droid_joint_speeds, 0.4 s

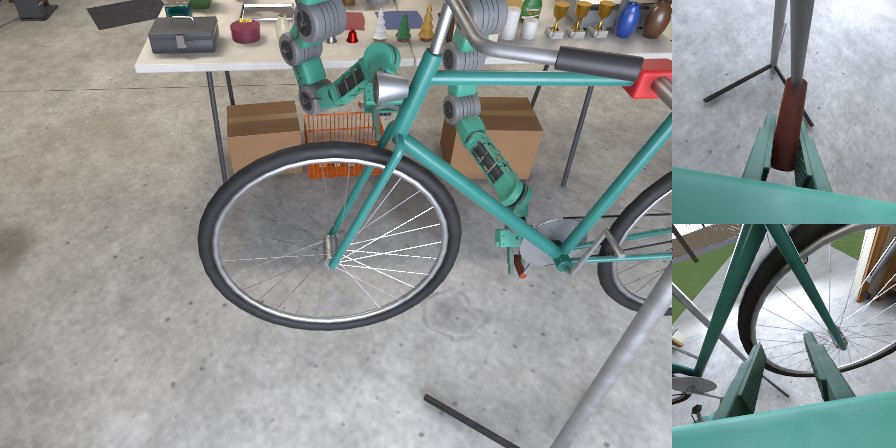R joints -35 -41 59 118 -6 -91 51, 442 -87 976, 92 0 -40, 0 -100 0, 50. L joints 15 -18 20 81 28 -51 -8, 506 320 510, 65 -1 -76, -1 -100 0, 21. Torso joints 112. Base. Camera 1510 -284 1700, -73 4 -69, 6 100 0

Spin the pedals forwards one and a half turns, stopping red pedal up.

[0.03, -0.02, 0.00, 0.02, 0.02, 0.01, -0.03, 0.52, 0.70, 0.32, 0.15, -0.15, 0.61, -0.66, -0.46, 0.90, 0.000, 0.000, 0.001, 0.002]
